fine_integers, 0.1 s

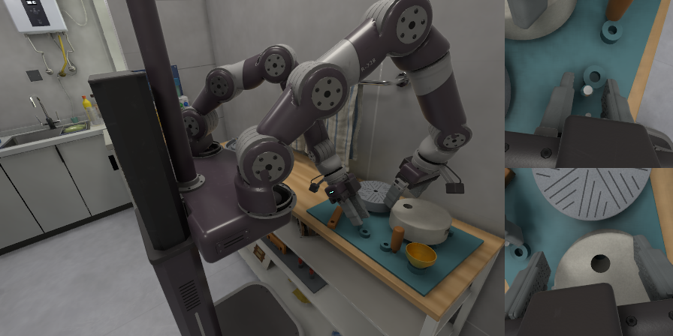R 454 -284 105, 5 31 -95, 99 -17 -1, 91. L 343 -233 55, 11 -60 -79, -98 -18 0, 32. Base. Camera -171 -569 529, 43 78 -45, 85 -52 -11
45421,-28362,10488,-22229,-18792,-3511,9100,34328,-23348,5512,20253,-16945,6901,3214,0,0,0

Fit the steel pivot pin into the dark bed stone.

45413,-28344,10499,-22225,-18792,-3513,9100,34420,-23725,4954,20258,-16930,6928,3214,-8,5,0
